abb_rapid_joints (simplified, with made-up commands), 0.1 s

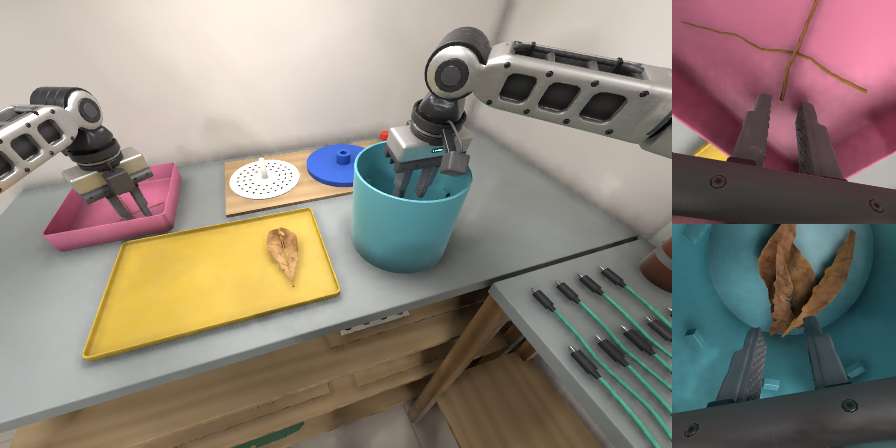R joints 93 49 -87 102 86 -89 47, 481 -212 961, 17 2 -99, -12 99 0, 32. L joints 80 29 -73 44 75 -93 -125, 600 302 884, 0 0 -100, 67 -75 -1, 22. Torso joints 373. Base. Head -10 43. Camera 121 -15 1250, 72 -13 -69, -18 -98 0
T_ROB_R: MoveAbsJ [93.2,49.2,-86.6,102.5,86.1,-88.6,46.6], v10, fine, tool0;
T_ROB_R: g_MoveTo 31.9;
T_ROB_L: MoveAbsJ [80.1,29.0,-72.7,44.2,74.9,-92.6,-124.8], v10, fine, tool0;
T_ROB_L: g_MoveTo 21.7;
Set_torso [372.5];
Set_base [0.0,0.0,0.0];
Set_head [-10.4,43.4];

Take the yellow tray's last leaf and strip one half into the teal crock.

Set_base [-0.1,0.0,0.0];
